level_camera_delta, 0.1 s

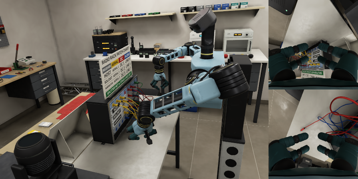R 144 591 1384, 1 100 1, -98 1 -21, 19, tips 19 -18 109, 19 18 109, -19 18 109, -19 -18 109. L -20 561 790, -16 84 52, -96 -1 -29, 21, tips 19 18 109, 19 -19 109, -19 -19 109, -19 19 109. Base. Camera 1607, -3 38 92, 100 8 0

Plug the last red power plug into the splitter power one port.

R536549538500552501501t500500500i500500500m500500500r500500501 L500501500500500500499t500500500i500500500m500501500r500500500 B500500500
